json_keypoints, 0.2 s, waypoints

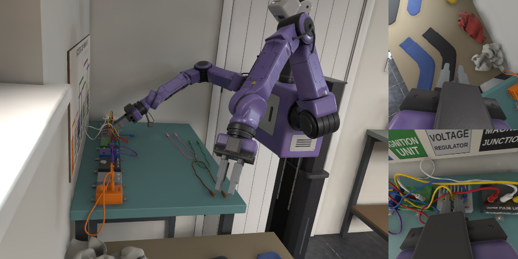R 649 -344 882, 80 8 -60, 10 -100 0, 10. L 464 446 994, 35 42 -84, 77 -64 0, 20. Base. Camera 776 1059 1349, -32 -90 -31, -95 30 11
{"right": {"points": [553.5, -353.6, 953.4, 647.6, -329.2, 881.5, 650.7, -359.4, 881.6]}, "left": {"points": [422.3, 395.4, 1094.4, 479.4, 433.1, 993.8, 448.4, 458.9, 993.9]}, "base": [0.0, 0.0, 0.000]}

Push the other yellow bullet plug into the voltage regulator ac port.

{"right": {"points": [555.5, -353.9, 938.3, 648.5, -334.3, 864.3, 650.5, -354.5, 864.3]}, "left": {"points": [425.0, 394.8, 1093.6, 481.8, 432.5, 992.8, 450.7, 458.3, 993.1]}}
